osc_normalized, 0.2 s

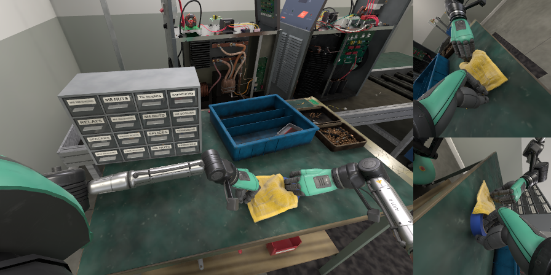R 558 -61 22, 41 34 -85, -61 79 1, 11, tips 16 35 124, 21 60 126, 4 61 126, -13 67 121, -28 56 109. L 443 85 21, 5 2 -100, -65 76 -2, 0, tips 15 -37 126, 22 -53 126, 4 -50 127, -12 -47 122, -28 -49 110. Camera 78 38 581, 68 34 -65, 45 -89 0

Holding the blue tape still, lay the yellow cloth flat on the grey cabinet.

[0.000, 0.000, 0.000, 0.000, 0.000, 0.000, 1.00, 0.000, 0.000, 0.000, 0.000, 0.000, 0.000, 0.000, 0.000, 0.000, 0.000, 0.000, 0.000, 0.000, 0.000, 0.000, -0.001, 0.003, 0.006, 0.000, 0.000, 0.000, 1.00, 0.020, -0.124, -0.060, -0.007, 0.067, -0.031, 0.002, 0.035, -0.020, 0.000, 0.000, 0.000, 0.000, 0.000, 0.000]
